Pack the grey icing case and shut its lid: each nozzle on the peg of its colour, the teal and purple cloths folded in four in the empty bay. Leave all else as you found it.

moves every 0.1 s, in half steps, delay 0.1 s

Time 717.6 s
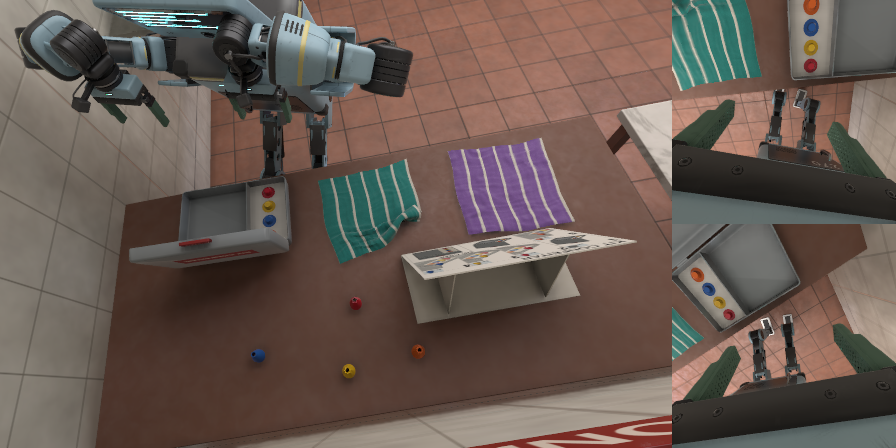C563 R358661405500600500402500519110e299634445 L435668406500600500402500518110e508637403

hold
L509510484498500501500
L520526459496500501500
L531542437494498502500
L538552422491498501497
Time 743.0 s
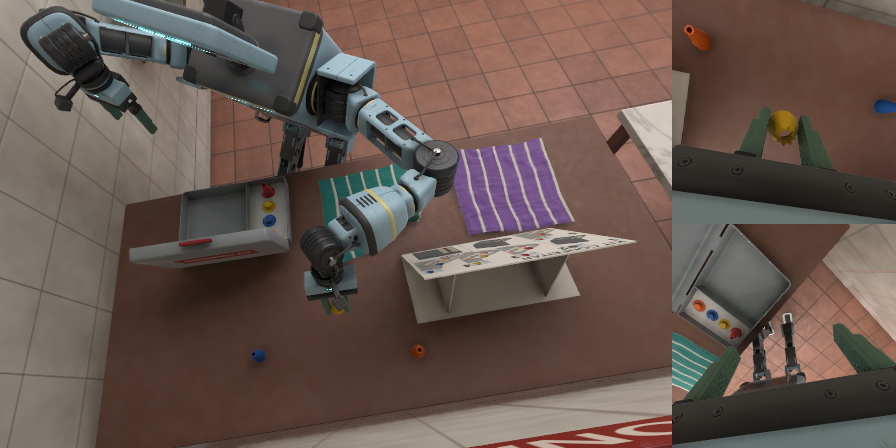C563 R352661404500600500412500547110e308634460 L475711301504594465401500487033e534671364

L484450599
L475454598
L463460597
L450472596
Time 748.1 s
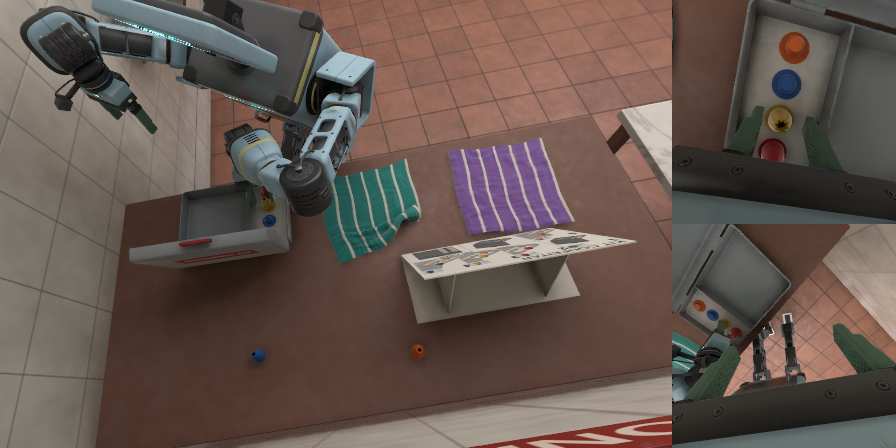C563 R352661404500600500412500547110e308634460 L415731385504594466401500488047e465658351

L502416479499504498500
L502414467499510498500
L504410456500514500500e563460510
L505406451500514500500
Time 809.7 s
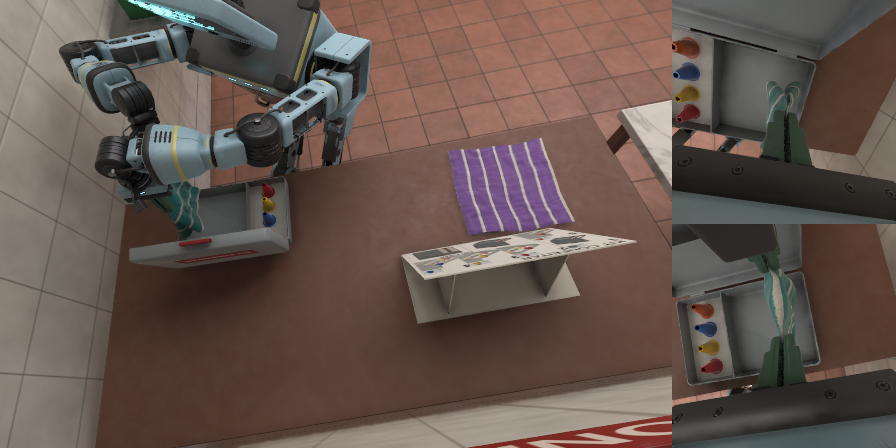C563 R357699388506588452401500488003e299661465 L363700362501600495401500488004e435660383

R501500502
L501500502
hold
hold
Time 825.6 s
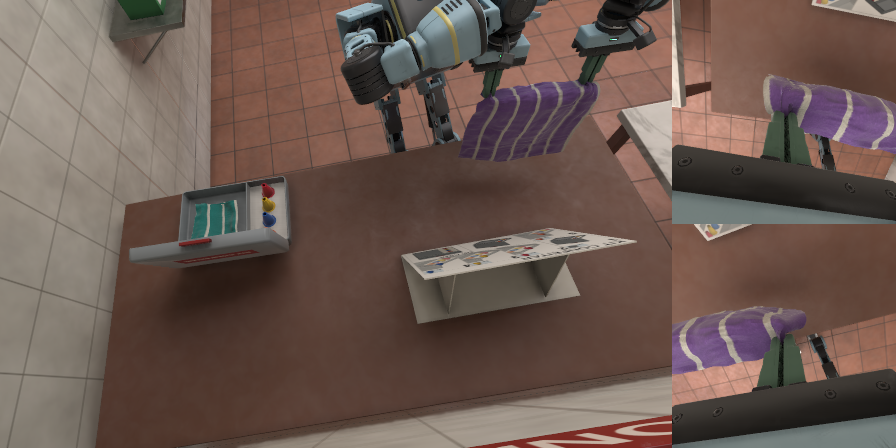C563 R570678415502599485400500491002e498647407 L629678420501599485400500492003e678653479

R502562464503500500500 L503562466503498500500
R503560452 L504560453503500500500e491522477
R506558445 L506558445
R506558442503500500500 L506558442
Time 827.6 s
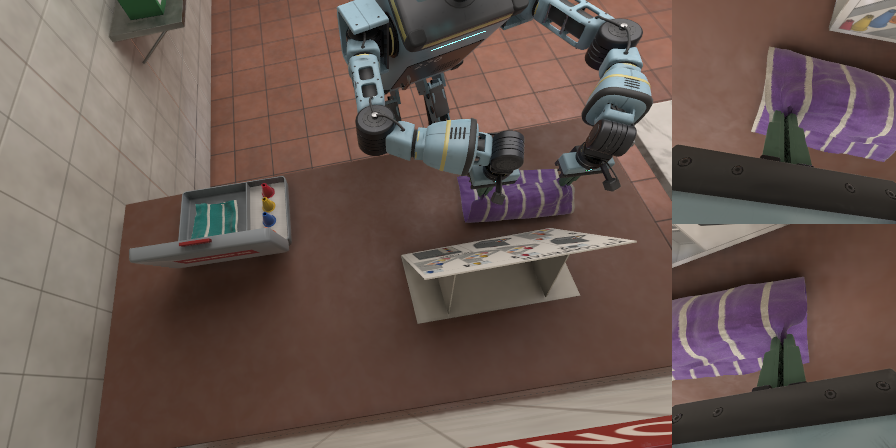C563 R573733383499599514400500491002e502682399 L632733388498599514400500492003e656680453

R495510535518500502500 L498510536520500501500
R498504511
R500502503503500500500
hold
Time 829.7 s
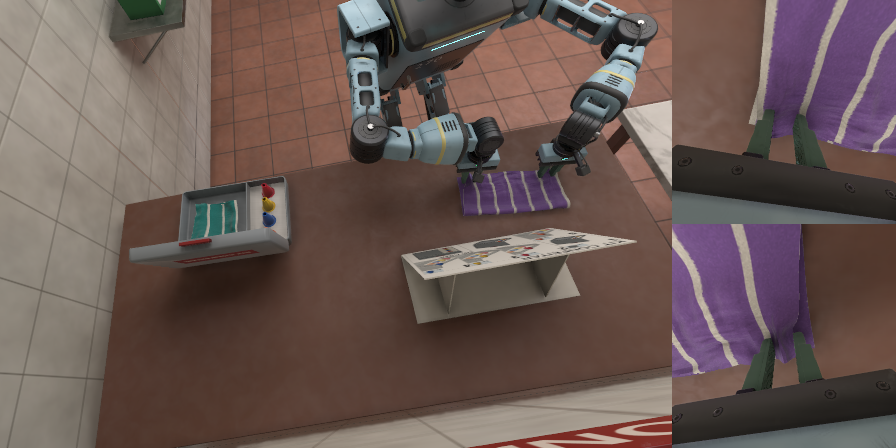C563 R572752402500600500400500497033e496688399 L633752404500600500400500497033e675687467

hold
R497498500 L504498499
R497478500 L502480499
R499456498 L502458499
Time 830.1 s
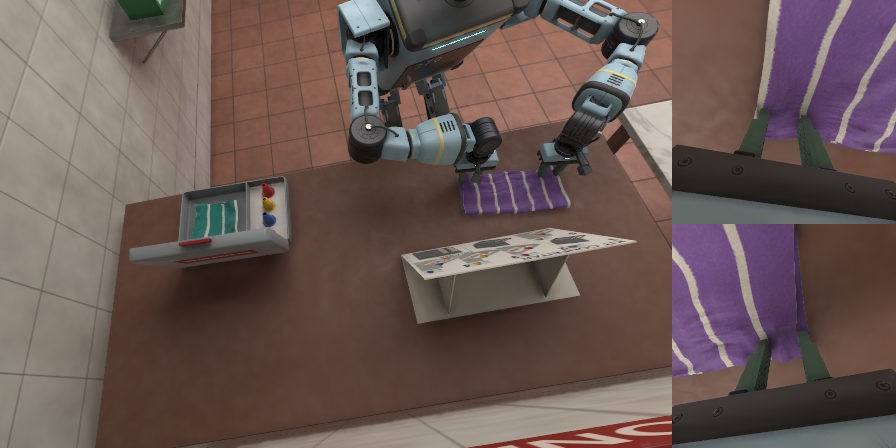C563 R571752402500600500400500497033e496687399 L634751404500600500400500497034e675687468

R502444499 L498444497
R503444500496500501500 L496444491
R510454500487500499500 L489454471
R519464499477500499500 L483466451
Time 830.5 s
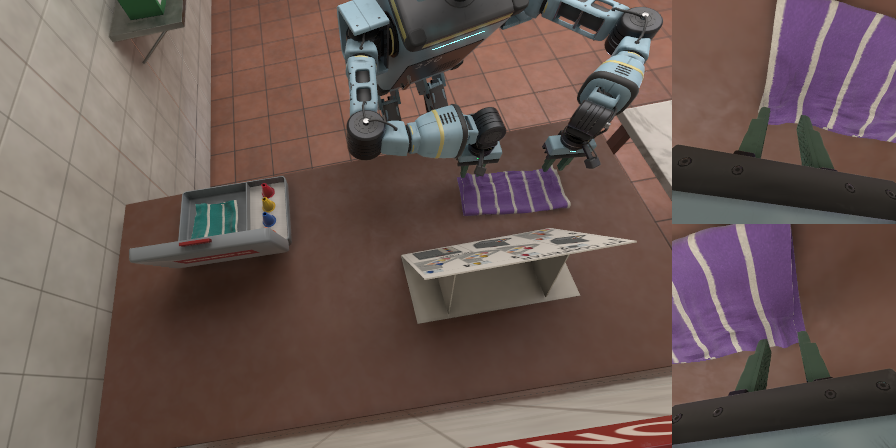C563 R572740402500600497400500497033e496681399 L634740403500600500400500497034e674682466

R525474497470500499500 L478476433
R528478498467500498500 L475482425e435488448
R530482498467500498500e542468505 L469484424e426486449
R538482498468500500504 L464484427499500498504
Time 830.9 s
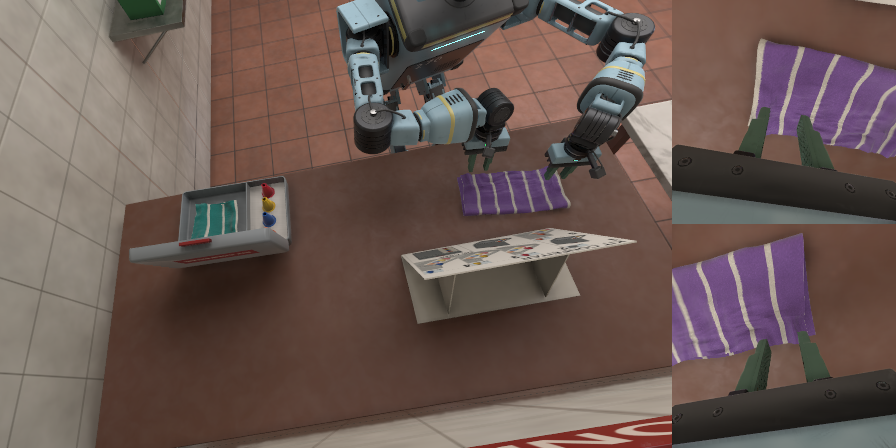C563 R577735402501597476400500497033e503675400 L629735388500600501400500497034e660680455

R552486501476500500500 L450488442
R563492503483500500508 L438494460497500500504
R570496502490500500500 L431498478
R573498503494498499503 L428500487500500500503
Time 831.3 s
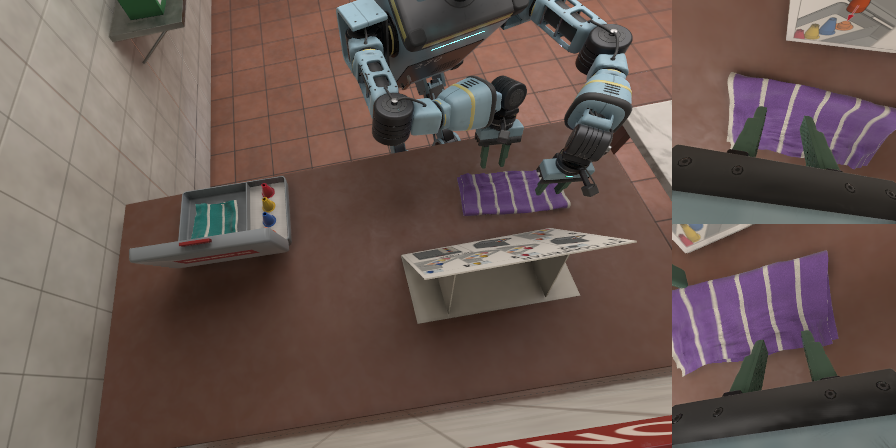C563 R589732401501592460400500497041e518672402 L617733377500600500400500497041e645679448

R567498502 L433500491
R557498502497500500500 L443500491
R536500502 L466500497
L487500499
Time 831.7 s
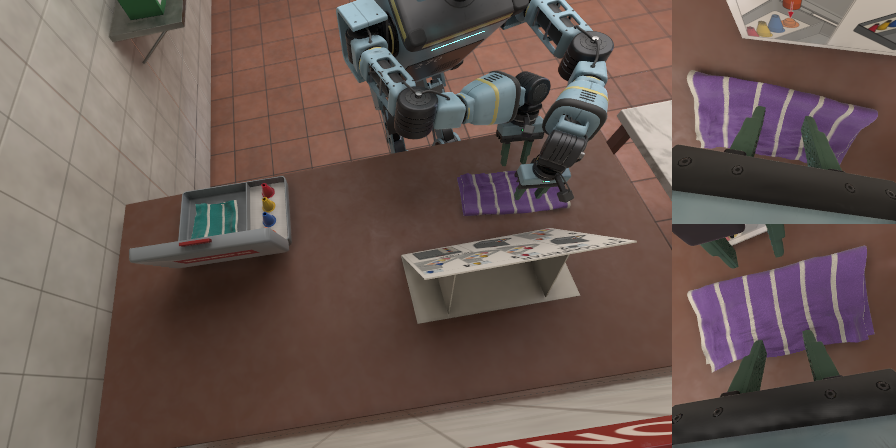C563 R602732402501591458400500497044e529673406 L604733375500600501400500497044e635680445

hold
hold
R498526497497500500500 L503526500e508506504
R497550495494500499500 L507550503e509518503
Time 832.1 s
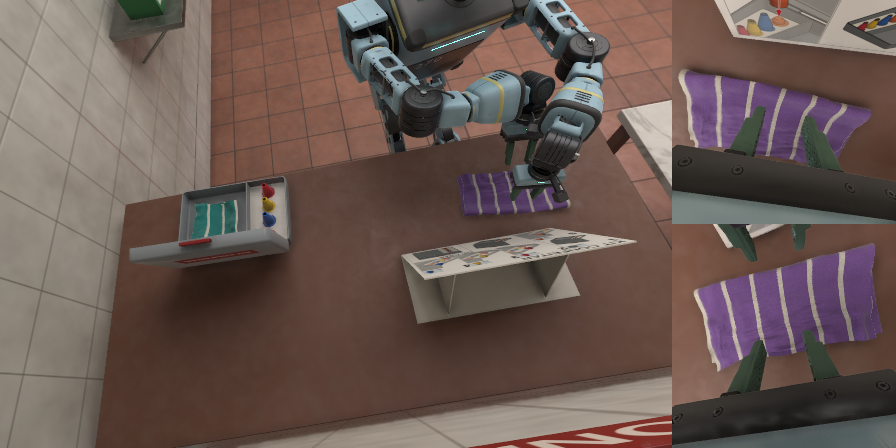C563 R603732402501590457400500497044e529674406 L603733375500600500400500497044e636680445

R497562495494500499500 L508562501
R498556494494500499500 L507556500
R499552498 L504552502
R499540498 L503540500
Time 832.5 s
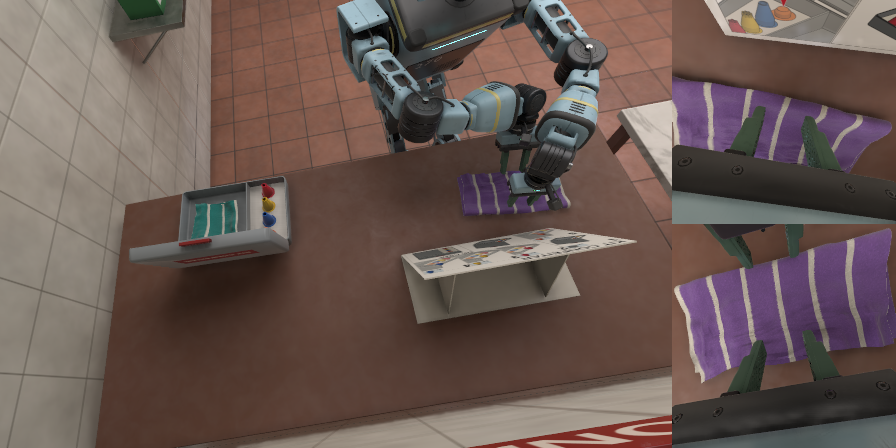C563 R602745401501589454400500497044e530680406 L605746376500600501400500497044e636687445

R500538500 L501538502
R500534500 L500534500
R498522501 L500522500
R498512501500500500500
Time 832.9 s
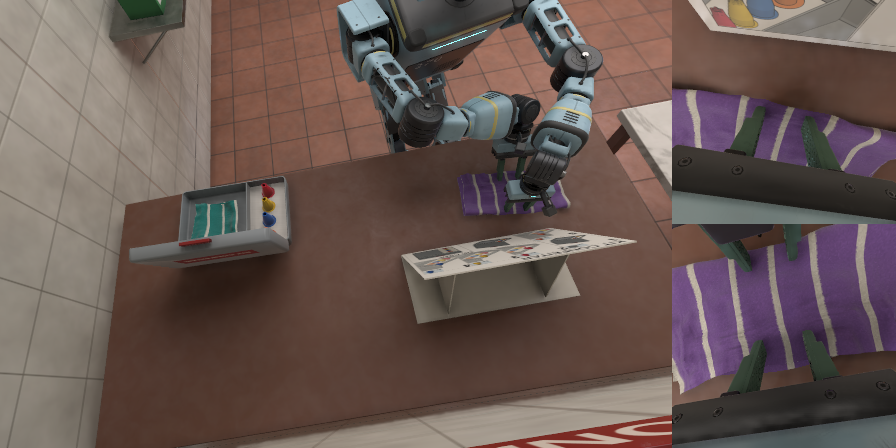C563 R602751401502588453400500497044e530683406 L605752376500600500400500497044e636690445

R500514500500500500490 L500512500500500500490
R500514500503500500490 L500512500500500500490
R500514500503500500490 L502512499500500500490
R500514500503500500493
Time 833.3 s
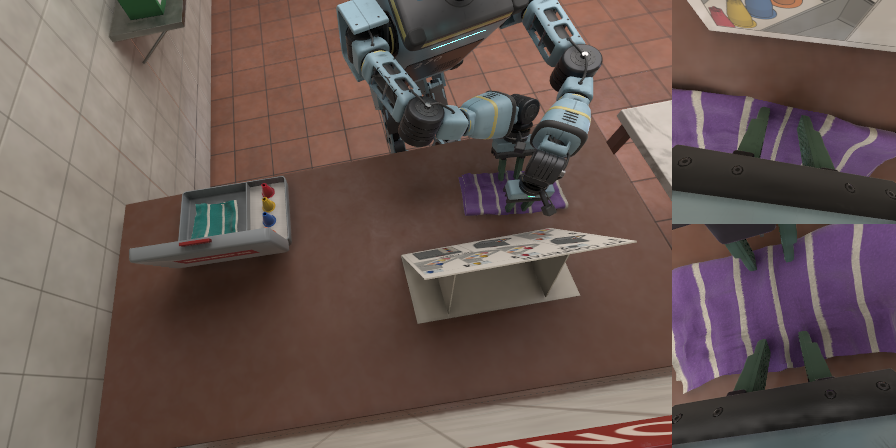C563 R602751401501588453400500497034e531683406 L605752376500600499400500497033e636690445

hold
L503512500501500502503
R498512501502500499490 L503512500501500502490
R500512500502500499490 L502512499502500499490
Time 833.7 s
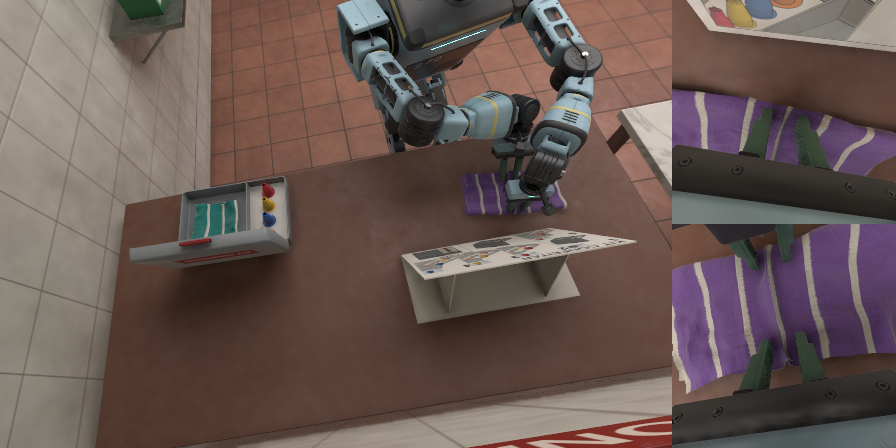C563 R602751401501588453400500497020e530683406 L605752376500600499400500497029e637690445

R500514500503500500495 L502512499502500499490
L500512500500500500495
hold
hold
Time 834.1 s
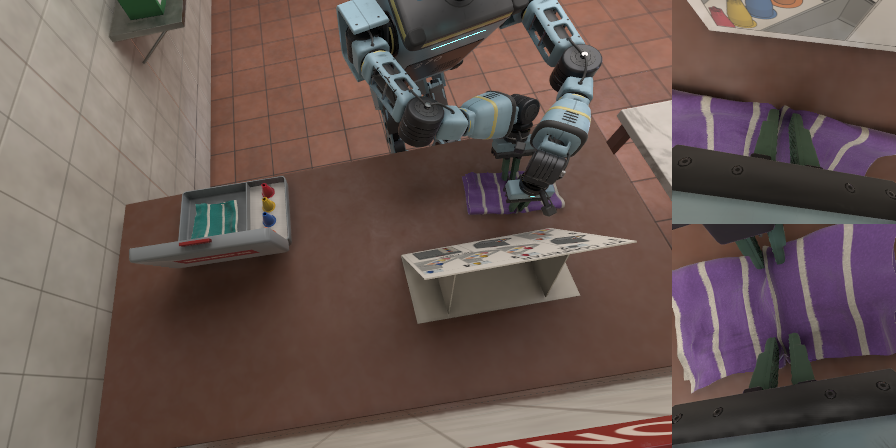C563 R602751401502588453400500497014e531683406 L605752376500600499400500497014e637690445

R500512500503498500493 L502512499501500502493
R500514500503498500493 L502512499503500500493
hold
hold
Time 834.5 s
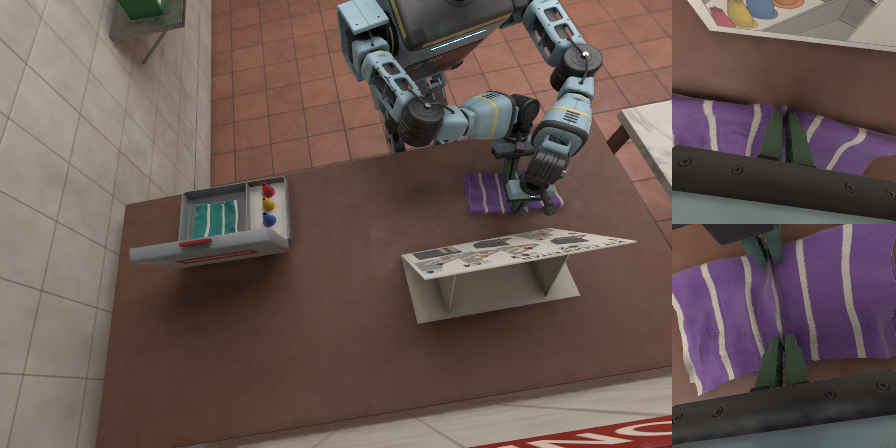C563 R602751401502588453400500497005e530683406 L605752376500600500400500497006e636690445

L502512499500500500500
L502512499500500500490
hold
hold
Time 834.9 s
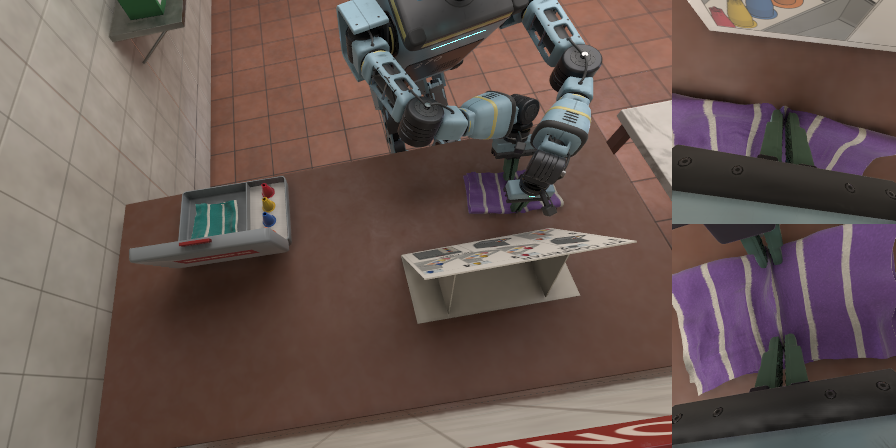C563 R602751401502588453400501496005e530683406 L605752376500600500400500497002e636690445

hold
hold
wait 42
R498488501 L502488499
R498462501 L502462499
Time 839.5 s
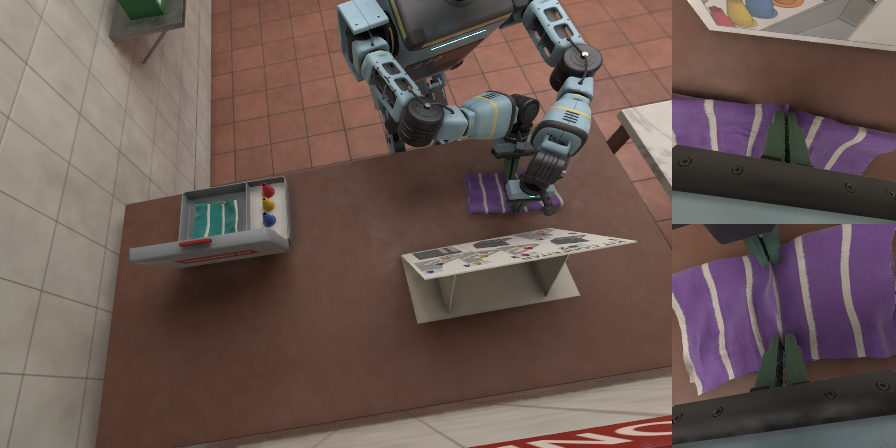C563 R602751401502588453400500496005e530683406 L605751376500600500400500497002e636689445

R499440498 L502440499e507462500
R498434501 L498434501e503458500
R498434501 L498434501
R500434500498500501500 L500434500500500500500
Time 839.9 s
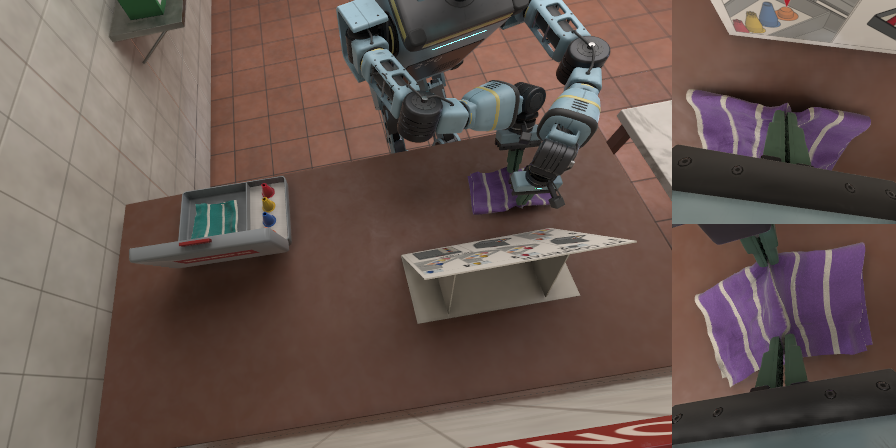C563 R602737401502589454400500496005e529675406 L605738376500600500400500497002e637682445

R500426500 L502424499497500500500
R501412502497500500500 L502412499
R500402500496502501500 L500402500497500500500
R500400500496500501500e502472506 L498400501496500501500e495444506
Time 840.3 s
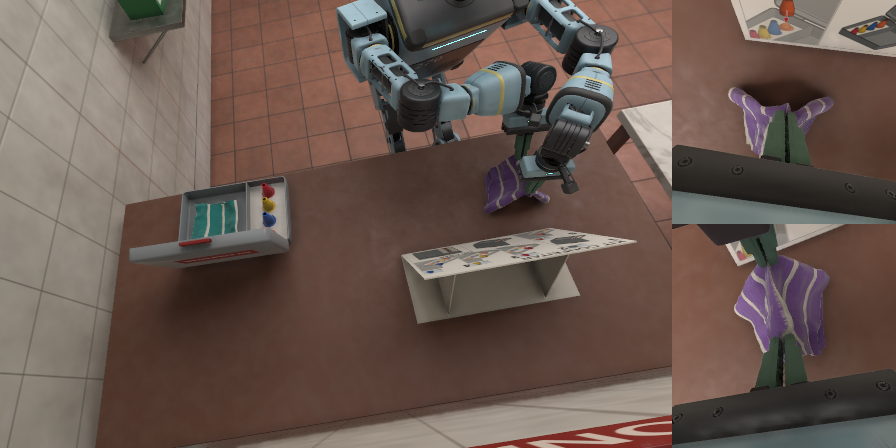C563 R602719401502587452400500497005e528665407 L605720376500600498400500497002e637673446

R503400505496496501500e498446514 L505400504494496499500e500442510
R504408509496492501500 L512406511496490498500e507450514
R508430526497480500500 L528430529497480500500e535462519
R513454537499470498500 L541454542498470501500
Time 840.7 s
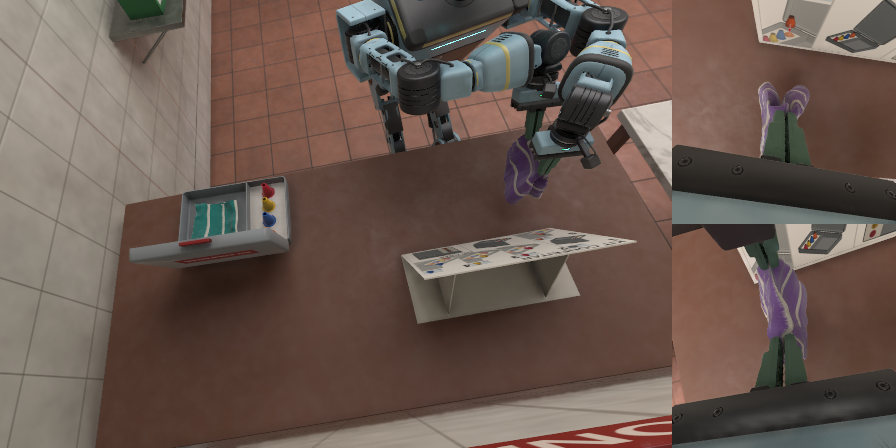C563 R603699403506586449401500489005e527655410 L608700379501600494401500489002e640662449

R517480542500464500500 L550482551501464502500
R520490542500462500500 L550490555500462500500
R520496542500462500500 L550496558502462499500
R520498542500462500500 L548496559502462499500
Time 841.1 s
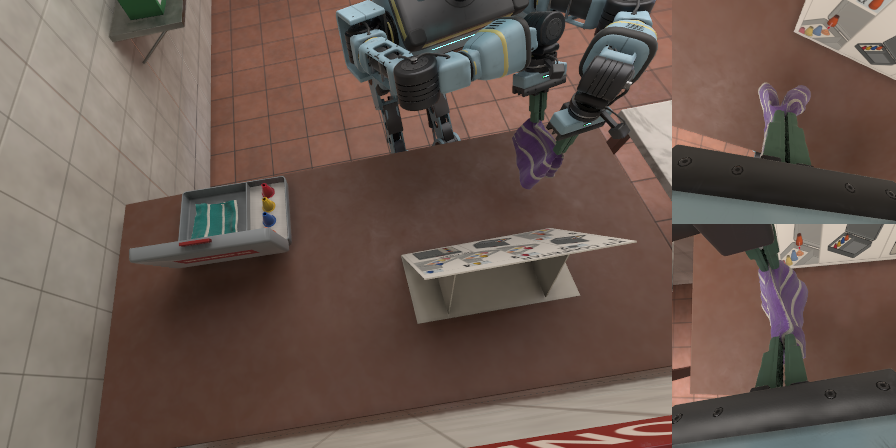C563 R607696412519586453407500462005e526654410 L618697390502600495407500463002e656660457

R520498542500462500500 L547496557501462502500e562494544
R519496541500462500500 L548496559501462502500e560492548
R520496540500462500495 L547496560500462500500
R522496538502462499500 L545496561502462499500
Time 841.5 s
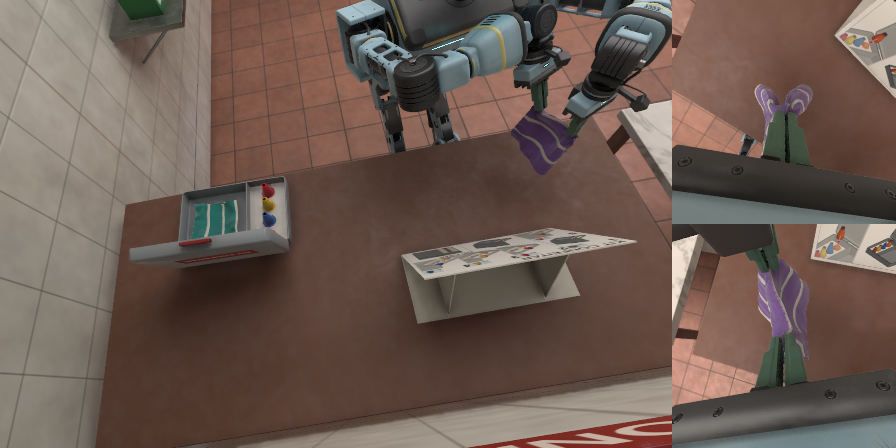C563 R611695421532586460422500438005e526654409 L629696403503600495421500438002e670659467

R523496537503462500500 L545496561501460502500
R523496537500462500500 L545496561501460502500
R526496538500462500500 L545496564502462499500
R525496536500462500500 L542496564502462499500e541496559
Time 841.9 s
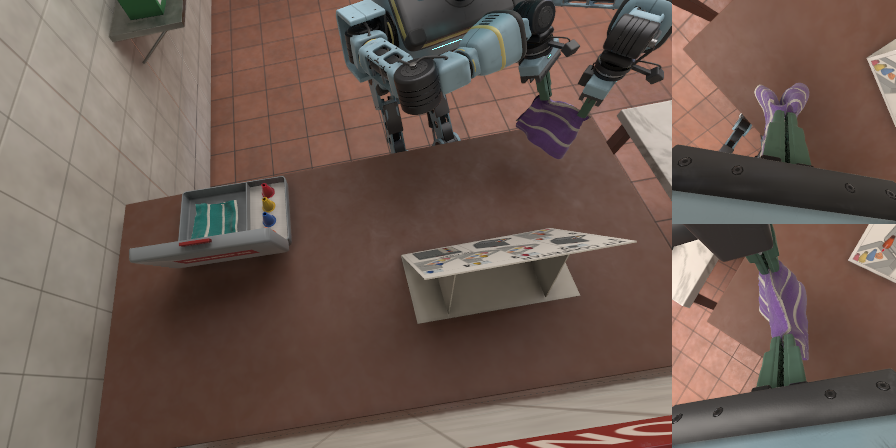C563 R617694429542586471442500418003e527656409 L638695417504600497442500419002e680660478

R524496532500464500500 L538496559500464500500
R521496527500470500500 L533496550500470500500
R511498516500482500500 L519498531500482500500
hold
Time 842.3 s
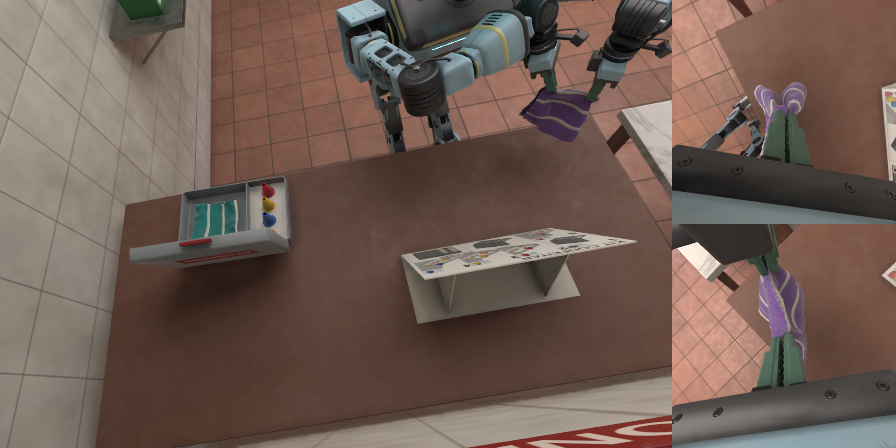C563 R621694435547586480461500408003e529658409 L645695427505600497461499408002e686660488

L500500500
hold
hold
hold
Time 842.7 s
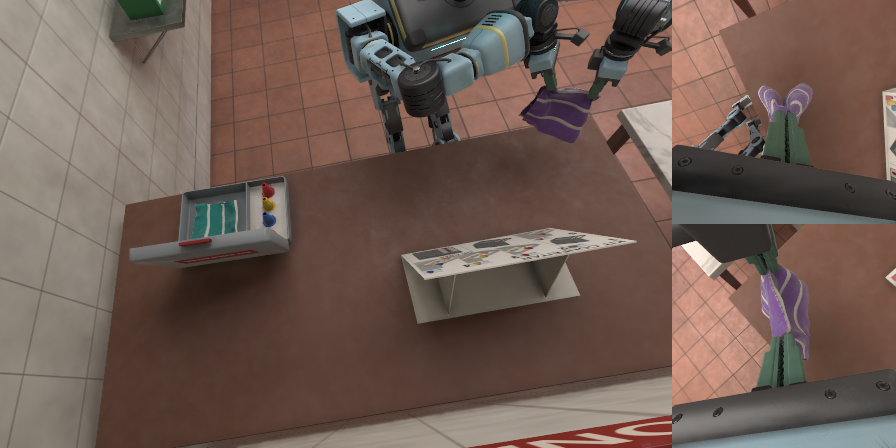C563 R621694435547586480461500408003e529658409 L645694427505600497461499408002e686660488

hold
R500500500 B501498498
B502495494
B502492490
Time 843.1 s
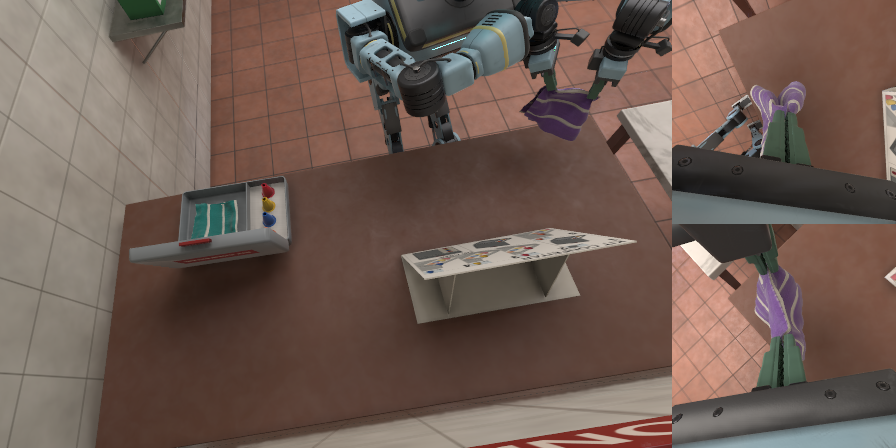C563 R620694434547586479460500408003e528658409 L644695426505600497460499408002e685660486

B503490487
B504487484
B505484480
B506481477
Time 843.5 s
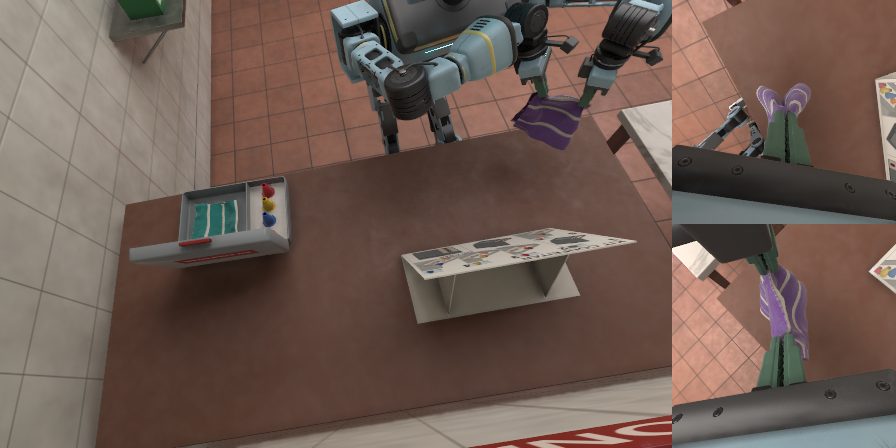C563 R611694427546586477456500410003e518658407 L634695418505600497456499410002e679660477

B506478473
B507476471
B508474468
R500500500 B508472465
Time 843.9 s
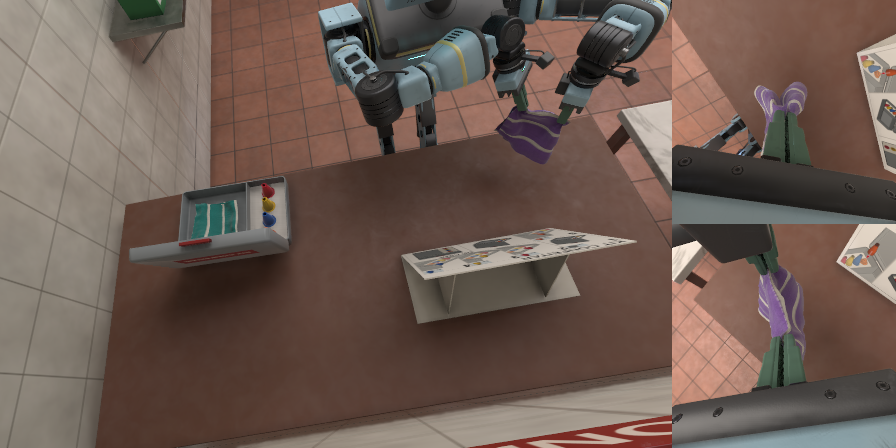C563 R594694416544586473448500414003e499658404 L616694405504600497448499414002e666660459

B508470462
B509468460
B510466459
B510464457
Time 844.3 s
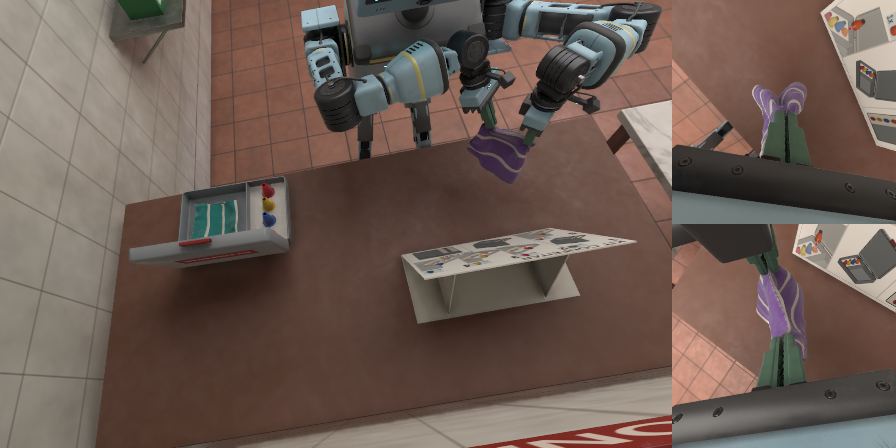C563 R569694404540586469439500421003e474658402 L591695390504600496439499421002e646660438

B510463455
B511462453
B511461452
B511460451
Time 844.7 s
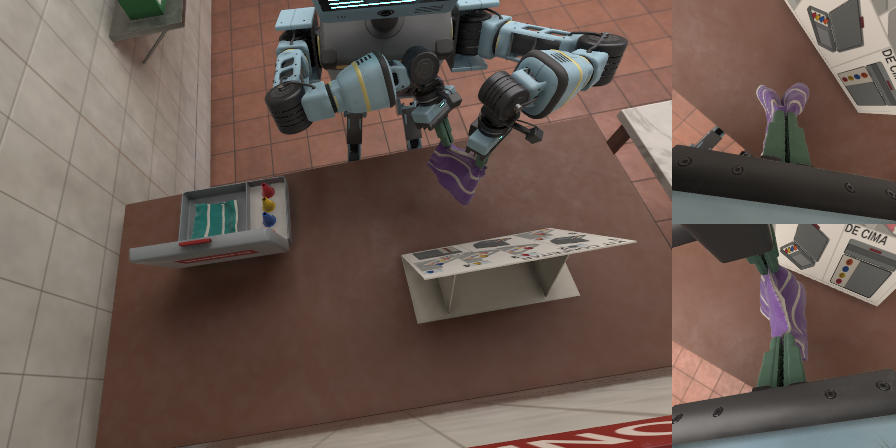C563 R539694393536586463428500430003e444658405 L558695376503600496428500430002e620660416

B511460450
B511460450
B511459450
B511459450
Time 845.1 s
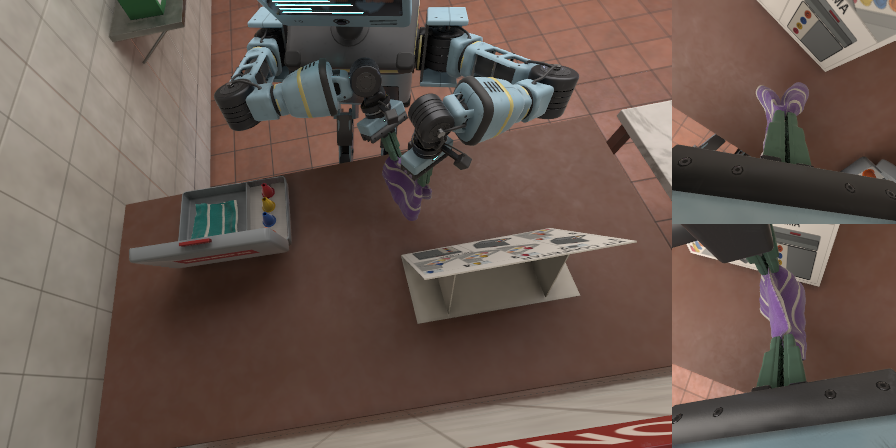C563 R505694386530586459419500442003e413658412 L521695367503600495419500442002e588660397

B511459450
B511460451
B511461452
B511462453
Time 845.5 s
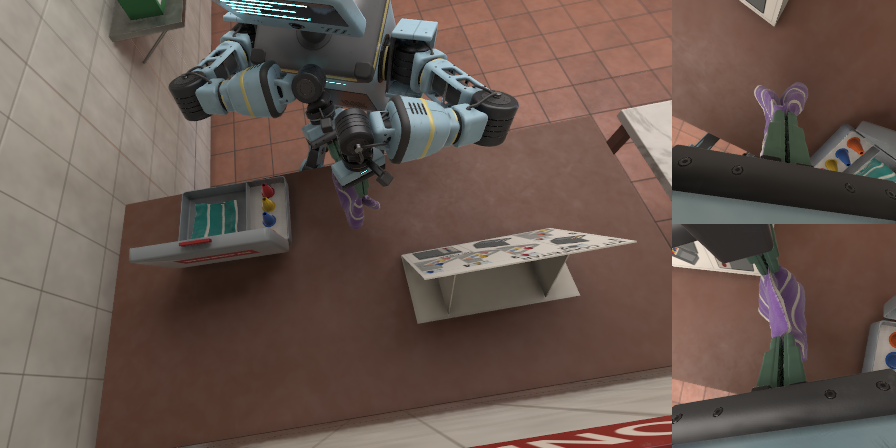C563 R470694384523586455411500454003e383659423 L483695363502600495411500454002e554660383

B510463454
B510464455
B510465457
B510466459
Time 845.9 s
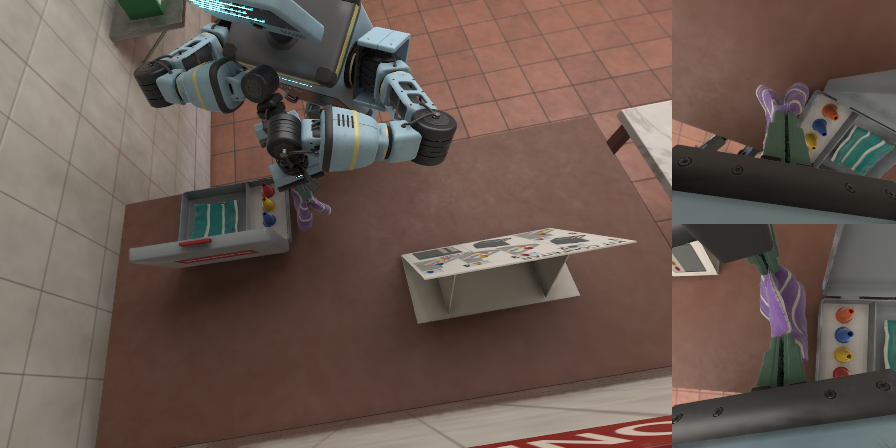C563 R439694387517586452406500467003e358659437 L449695364501600495406500467002e522660374

B509468462
B508471464
B508473466
B507475469
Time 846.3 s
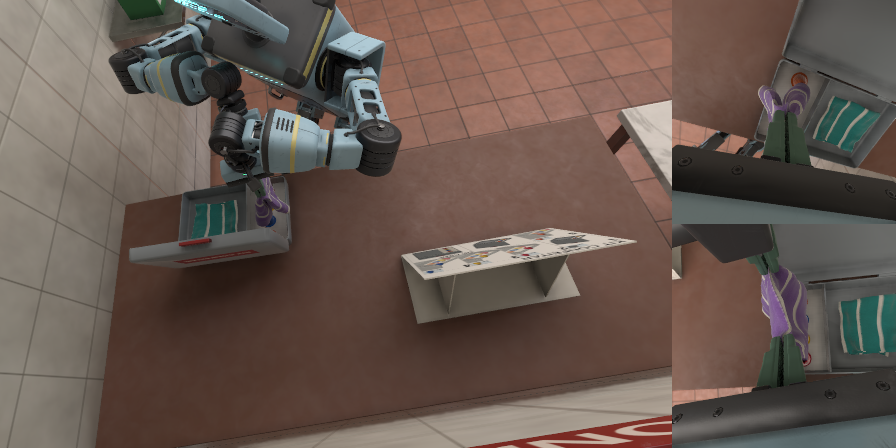C563 R413694392512586450403500477003e339659451 L421694369501600495403500477002e495660370

B507478472
B506480476
B505482479
B504485482
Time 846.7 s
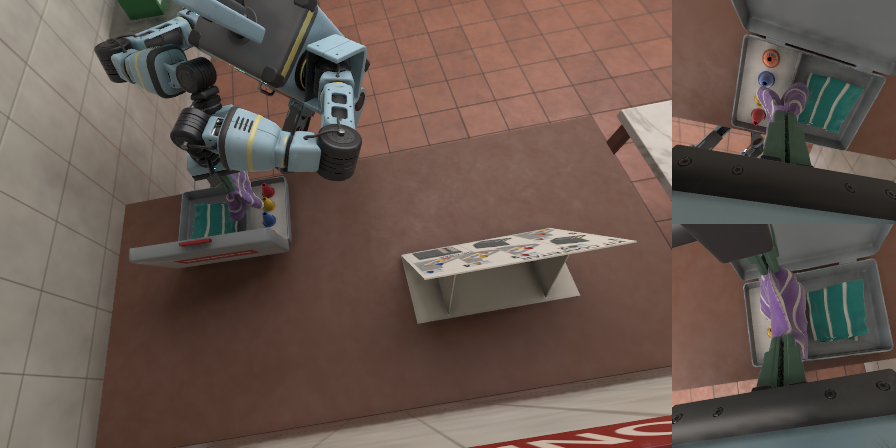C563 R397694398508586450401500485003e327659462 L403695373500600495401500485002e476660370

B504488485
B503491488
B502494492
B501497496
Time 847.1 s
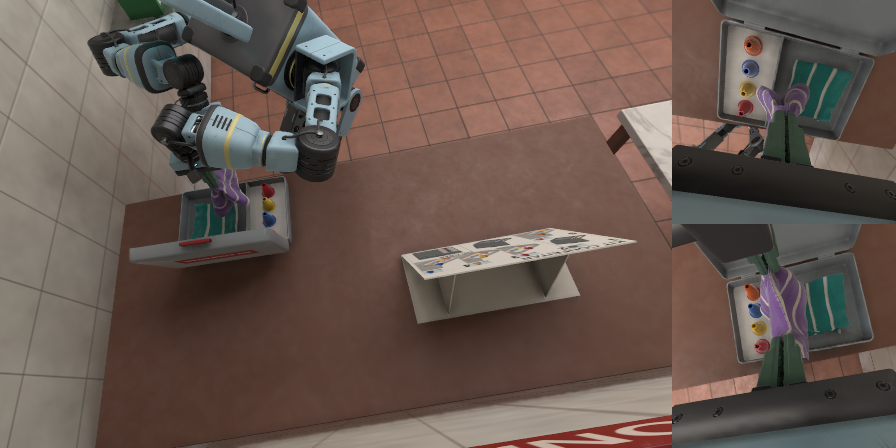C563 R388694401506586449401500488003e321658468 L394695376500600495401500489002e467660370

hold
hold
hold
hold
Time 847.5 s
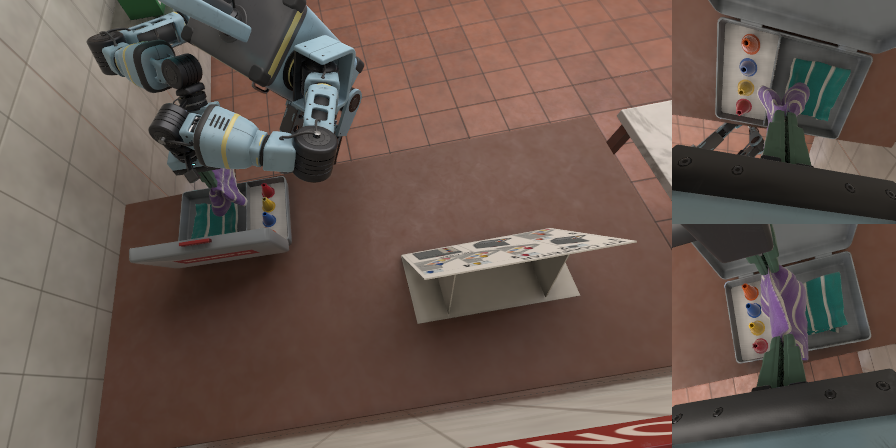C563 R388694401506586449401500489003e321658468 L394695376500600495401499489002e467660370

hold
hold
hold
R490506475 L490506475
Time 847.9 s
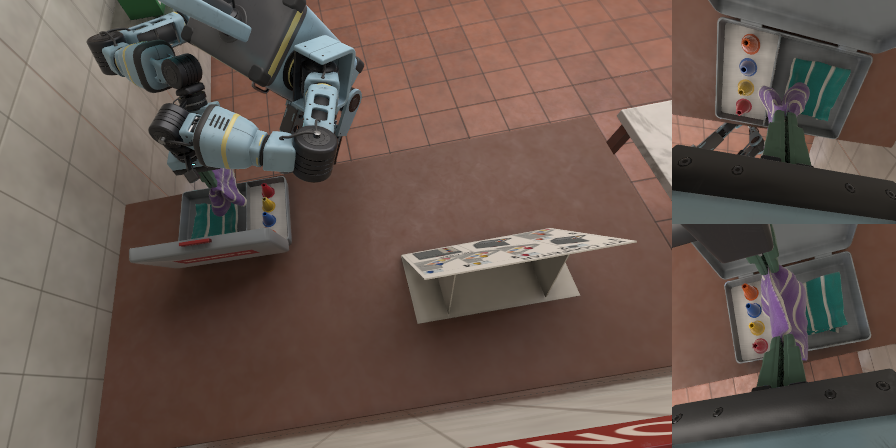C563 R388694401506586449401500489003e321658468 L393695376500600495401499489002e467660370

R479512452 L480512453
R474516442 L476516444500498500500
R476514448500498500500 L479514449500498500500
R487508470 L487508470
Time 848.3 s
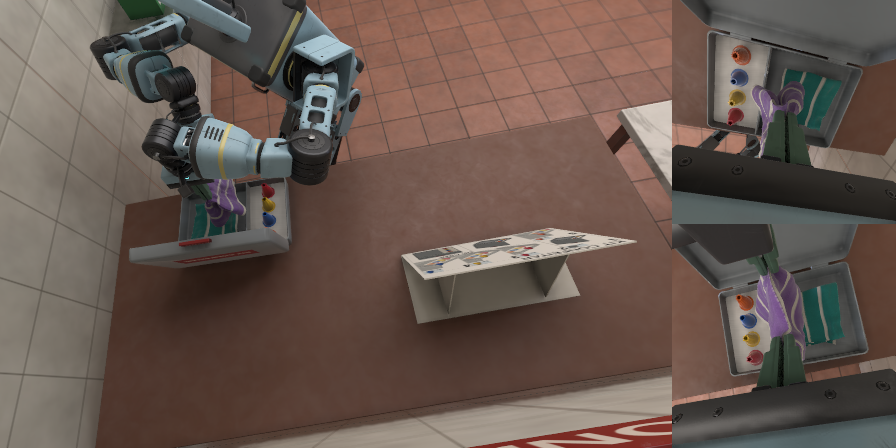C563 R383697390506586450401500488003e322662466 L389697366500600495401500488002e463662369

L496502491
hold
hold
hold
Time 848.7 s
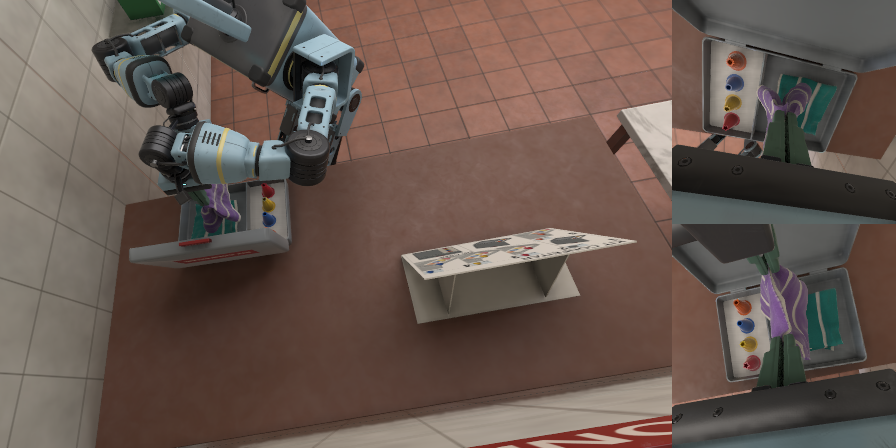C563 R383697389506586450401500487003e323662466 L389698365500600495401500488002e462662369

hold
hold
R507524500 L507524500
R514550500 L513550501
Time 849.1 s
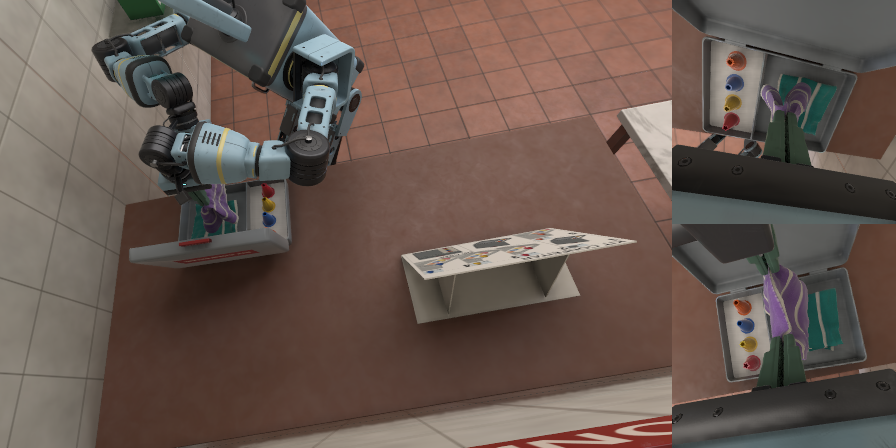C563 R383698389506586450401500487003e323663465 L389699365500600495401500488002e463663369

R520564501 L517564500e525524495
R520560501 L520562501
R517556503 L519556503
R514554502499502498500 L514554502502500499500
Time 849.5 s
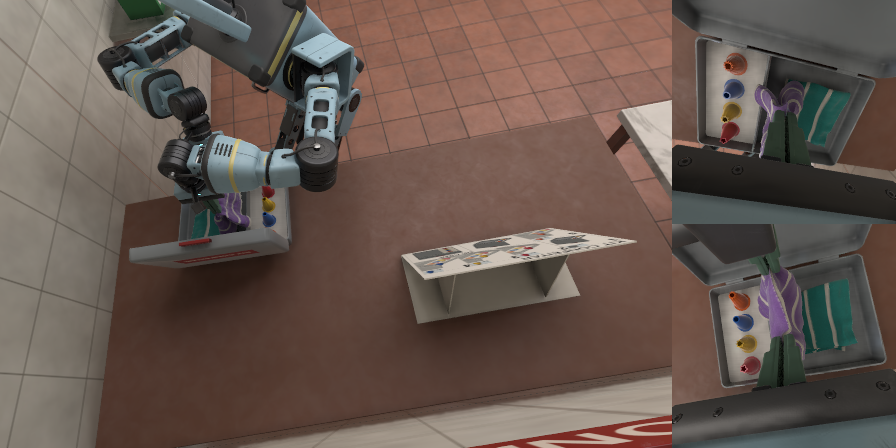C563 R388711389506586450401500487003e324669463 L393712365500600495401500488002e469669368

R494550499501502494500 L494550499501500494500
R473546497501500492500 L473548497501500492500
R455544495502500489500 L455544495500500490500
R449544494501500487500 L451544495501500487500
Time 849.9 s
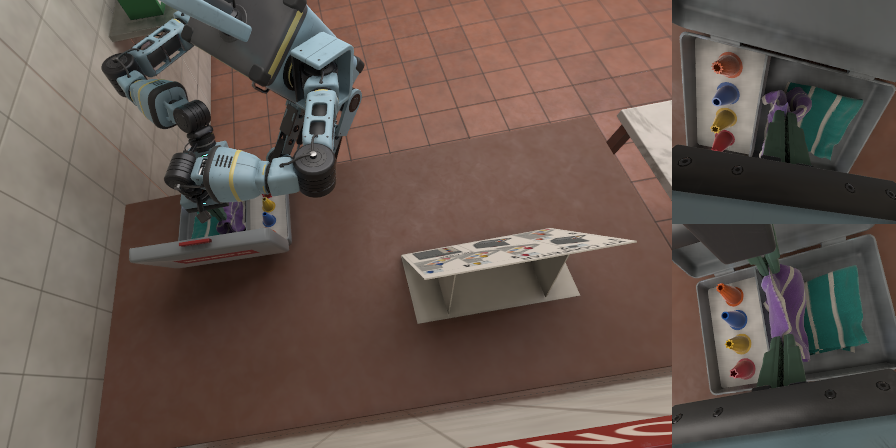C563 R383722389511586450401505488003e319677465 L389723364506600496401505487002e462673367

R448544492501500487500 L449544494501502487500
R448544492501500487500 L449544494501502487500e426510510
R451542493501500487500 L449544494502500489500
R451542493502502489500 L451542495500500490500
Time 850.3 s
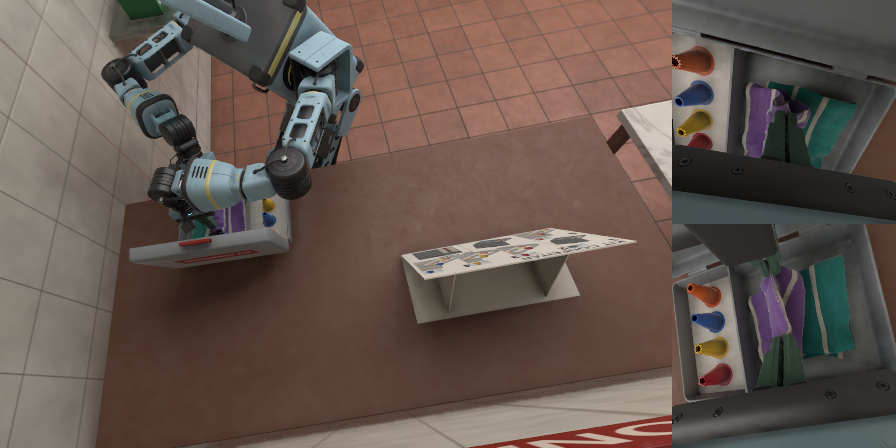C563 R372731387519585451402515487003e311686471 L378732363515599497402515488002e446676369

R451540493502502489500 L453540496500500490500
R457538494501500487500 L458538495500500490500
R467532494501500487500 L467534494499500488500
R476528497502500489500 L476530497501502487500
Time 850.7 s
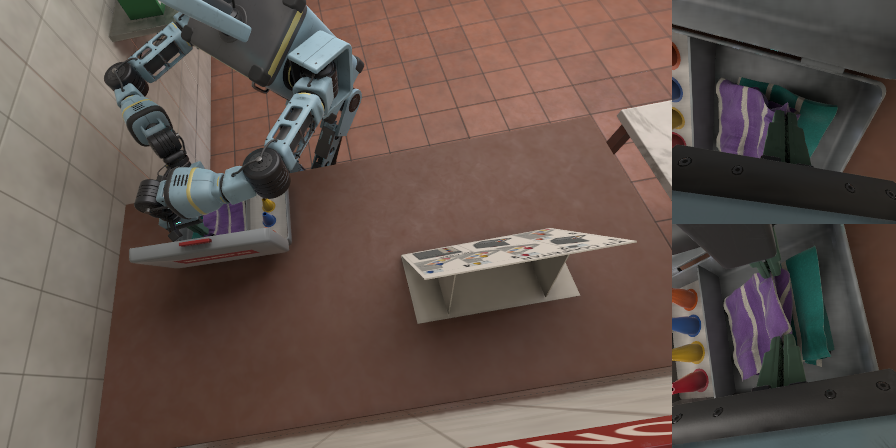C563 R363740386526584452404524488003e307693477 L369741362524597498403523488002e431680374

R483528497502500489500 L482528498501502487500
R486528498501500487500 L486528498502500489500
R490518500 L492518499500500493500
hold
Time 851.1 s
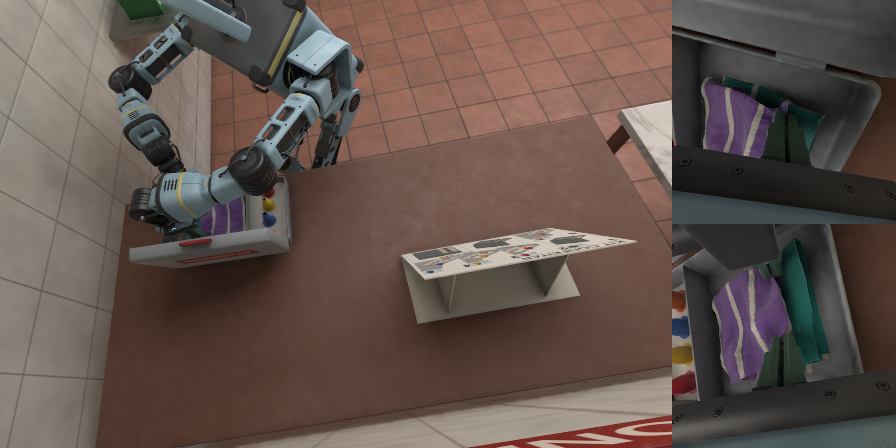C563 R360745386533582453406531488003e306698479 L366746361531595499406531488002e423684378

L501500502
hold
hold
hold
R500500500502500499524 L500500500502500499525
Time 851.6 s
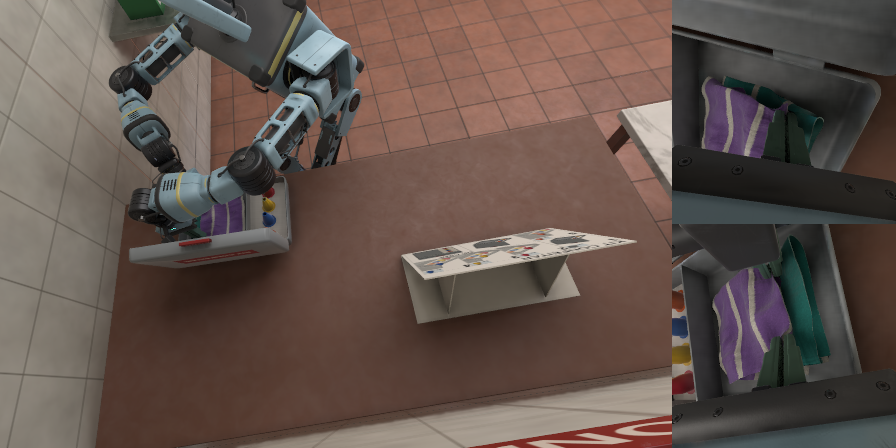C563 R360745386532582452406530488003e306698479 L366746362531595498405531488002e423684378

hold
L500500500500500500500
hold
hold
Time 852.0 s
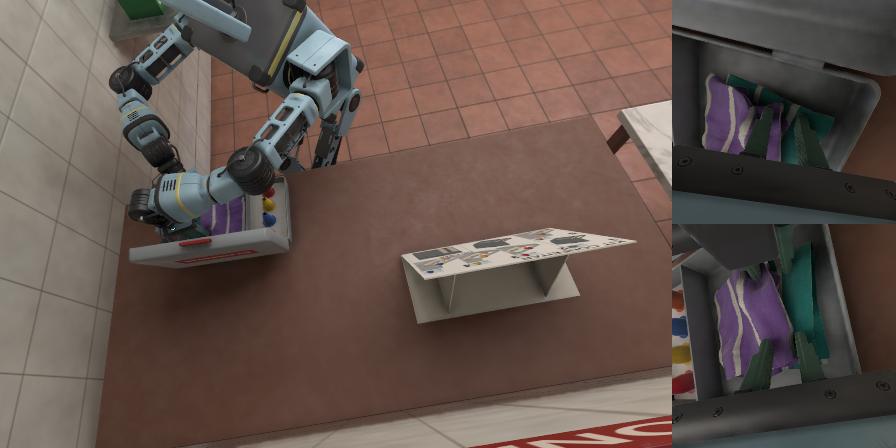C563 R360745386533582453406531488027e306698479 L366746361531595499406531488027e423684378

hold
hold
R502482499500500503500 L500484500500500503500
R502460499497500507500 L502460499499500506500
R503442500497500509500 L504442499499500508500e521464488
